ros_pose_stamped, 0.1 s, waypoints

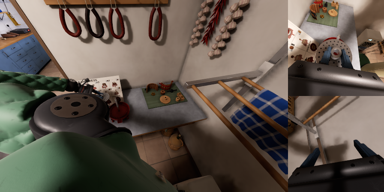R 331 -595 1639, 59 -32 -74, 67 71 23, 110. L 232 679 1071, 64 -43 -64, -56 -83 0, 31. Base. Head 46 46. Camera 103 59 1620, 49 50 -72, 72 -70 0
right_pose: {position: {x: 0.3305, y: -0.5954, z: 1.6387}, orientation: {x: 0.382, y: 0.851, z: -0.027, w: 0.358}}
right_gripper: {position: 0.1100}
left_pose: {position: {x: 0.2321, y: 0.6787, z: 1.0706}, orientation: {x: 0.865, y: -0.267, z: 0.408, w: 0.123}}
left_gripper: {position: 0.0311}
base: {forward: 0.0000, left: 0.0000, turn_left: 0.000}
head: {pan: 0.798, tilt: 0.800}

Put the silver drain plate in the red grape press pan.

right_pose: {position: {x: 0.3308, y: -0.5954, z: 1.6387}, orientation: {x: 0.384, y: 0.852, z: -0.024, w: 0.355}}
left_pose: {position: {x: 0.2256, y: 0.6757, z: 1.0653}, orientation: {x: 0.862, y: -0.274, z: 0.406, w: 0.127}}
left_gripper: {position: 0.0000}
base: {forward: 0.0003, left: -0.0001, turn_left: 0.000}
head: {pan: 0.784, tilt: 0.799}
